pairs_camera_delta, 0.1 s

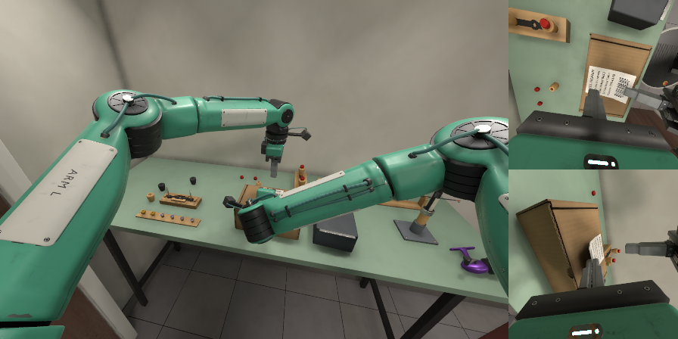R 46 105 623, 19 -4 98, 11 -99 -6, 0. L 68 14 672, -1 86 51, -22 50 -84, 0. Base. Camera 530, 1 -86 -51

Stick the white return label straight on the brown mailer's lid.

R: position x=-1 y=+8 z=+3 rotation rx=-1.3 ry=-0.1 rz=+0.4 grip=-1 | L: position x=+0 y=+0 z=+0 | base forward=+0 left=+0 turn_left=+0.0
